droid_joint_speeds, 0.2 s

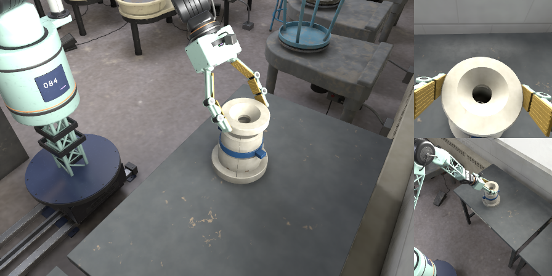R joints -12 41 113 -127 21 -32, 940 95 203, 65 -15 -75, -23 -97 0, 139. Torso joints 166. Camera 1249 -548 808, -40 59 -70, 83 56 0

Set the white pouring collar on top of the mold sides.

[-0.01, 0.02, 0.01, -0.02, 0.04, 0.02, 0.26, 0.000]
